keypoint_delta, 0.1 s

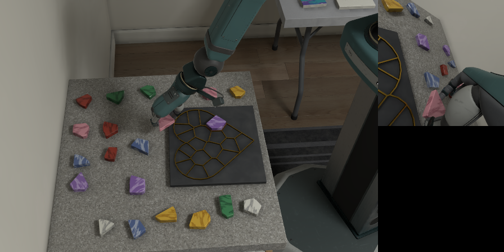R -63 999 851, -11 96 27, -87 4 -48, 24, tips 16 19 124, 15 72 125, 6 44 63. Base. Camera 1063, 0 77 64, 100 0 0

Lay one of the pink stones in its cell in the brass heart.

R557499488499501490527503504t500511498i501490498m500500500 B500500500
